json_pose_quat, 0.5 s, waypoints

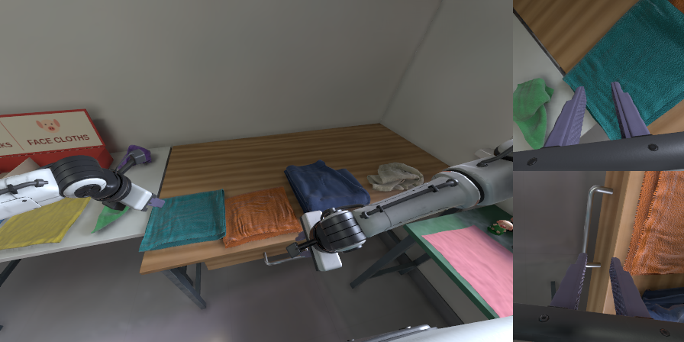R 362 -210 827, 32 -1 -95, 95 0 32, 34. L 560 234 929, 49 -4 -87, -53 -81 -25, 37. Base. Head -12 42. Camera 152 -18 1368, 73 -15 -67, -21 -98 0
{"right": {"position": [0.362, -0.210, 0.827], "rotation": [0.119, 0.697, 0.698, 0.112], "gripper": 0.034}, "left": {"position": [0.560, 0.234, 0.929], "rotation": [0.057, -0.919, 0.302, -0.245], "gripper": 0.037}, "base": [0.000, 0.000, 0.000], "head": [-0.208, 0.732]}

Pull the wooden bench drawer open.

{"right": {"position": [0.352, -0.232, 0.783], "rotation": [0.101, 0.700, 0.700, 0.099], "gripper": 0.036}, "left": {"position": [0.580, 0.225, 0.926], "rotation": [0.023, -0.937, 0.251, -0.243], "gripper": 0.040}, "head": [-0.206, 0.731]}
